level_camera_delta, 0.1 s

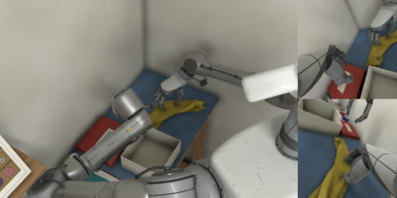R 74 1113 1007, -1 100 -1, -95 -1 -30, 40, tips 14 22 134, 25 78 135, 6 79 135, -11 80 131. L -95 1015 849, 0 100 0, 33 0 -94, 42, tips 14 -21 134, 25 -79 135, 6 -80 135, -11 -81 131. Base. Camera 1132, -1 73 68, 100 1 0

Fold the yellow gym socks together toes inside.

R500503499500500500495t501504500i500497500m500497500r500497500 L500500500500500500499t500500500i500500500m500500500r500500500 B500500500
